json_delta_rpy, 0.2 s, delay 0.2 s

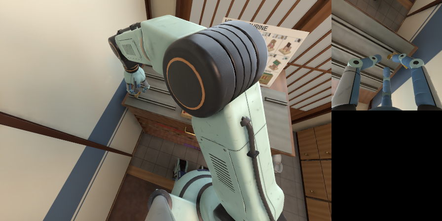R 336 468 117, 0 -1 -100, 0 100 -1, 30, tips 0 -23 147, 19 12 147, -21 12 147. Base. Camera 30 228 641, 40 12 -91, 30 -95 0

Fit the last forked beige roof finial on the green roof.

{"arm": {"position": {"x": 0.4, "y": 10.4, "z": -26.6}}}
